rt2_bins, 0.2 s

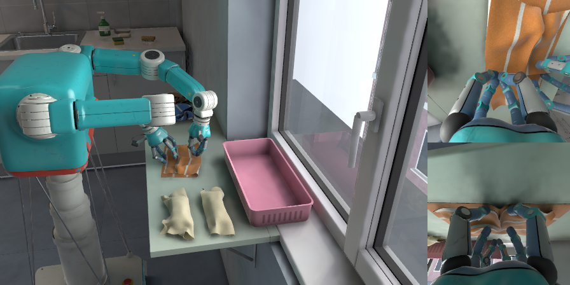R 390 28 22, 43 -6 -90, 72 63 30, 45, tips 0 -28 123, 28 0 123, 0 30 123, -29 0 123. L 491 10 37, -19 2 -98, -78 -61 13, 0, tips 0 7 122, 8 0 124, 0 -6 123, -8 0 124. Base. Camera 335 -1285 768, 15 87 -47, 98 -18 -1

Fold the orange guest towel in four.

0 128 127 127 128 128 128 180 128 130 128 126 128 127 128 125 128 130 128 128 128 128 128 128 128 128 255 128 128 128 128 128 128 128 128 128 128 128 128 128 128 128
